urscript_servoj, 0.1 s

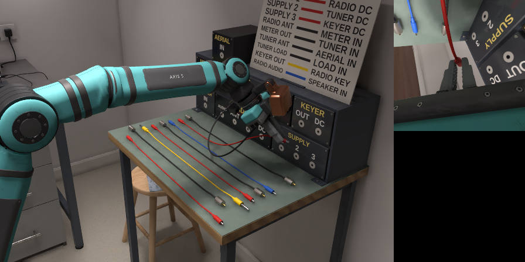R joints 9 19 78 -37 60 81, 913 -252 145, 32 -58 -75, 94 28 19, 11. Camera 15 -841 688, 62 64 -45, 72 -70 -1
servoj([0.1561, 0.3308, 1.3594, -0.6479, 1.0504, 1.4094])
rq_move(230)

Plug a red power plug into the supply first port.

servoj([0.1966, 0.2851, 1.4371, -0.4928, 0.8179, 1.2022])
rq_move(255)
